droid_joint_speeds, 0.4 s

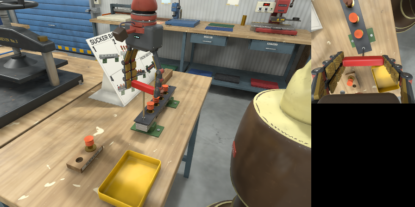R joints -8 0 31 102 -1 45 122, 520 61 186, 2 -1 -100, -92 39 -2, 89. Torso joints 256. Camera 368 554 445, 19 -83 -53, -97 -24 2

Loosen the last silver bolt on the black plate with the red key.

[0.00, 0.01, 0.01, 0.00, -0.01, -0.01, 0.76, 0.42, 0.000]
